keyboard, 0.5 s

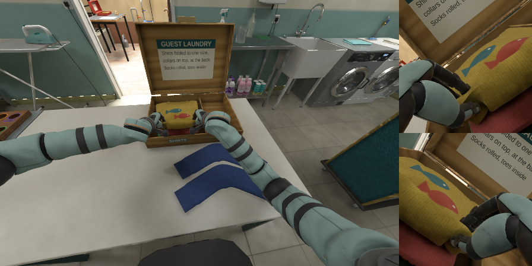R -7 435 458, -28 92 29, -17 -34 92, 2, tips 15 35 103, 19 49 105, 8 50 106. L -156 437 439, 18 92 35, 10 34 -93, 2, tips 15 -35 103, 18 -51 106, 1 -49 105. Base. Head -9 37. Camera 1314, 2 74 67, 100 -3 0

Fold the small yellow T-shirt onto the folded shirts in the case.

R> d2 f7 s9 k1 e1 l4 x2 L> d1 f7 s10 k2 q1 j3 x2
